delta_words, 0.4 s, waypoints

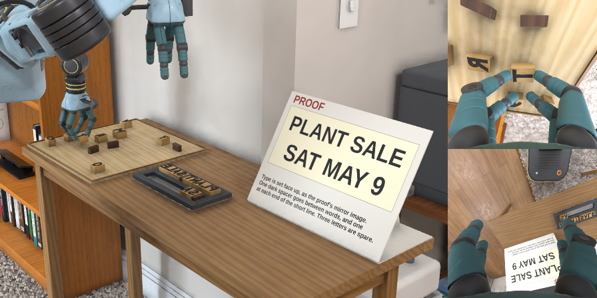R -112 310 1337, 0 100 0, -30 0 95, 112, tips 19 -66 131, 19 66 131, -19 66 131, -19 -66 131. L -450 686 2038, -5 100 4, -63 0 -78, 30, tips 19 23 131, 19 -23 131, -19 -13 129, -19 14 129. Base. Camera 736, 0 34 94, 100 0 0

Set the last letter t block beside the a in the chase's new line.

R near 1t500500500i500500500m500500500r500500500 L right 64 up 28 near 73 tipaway 0 close 15t500498500i500506499m500494501r500504502 B500500500
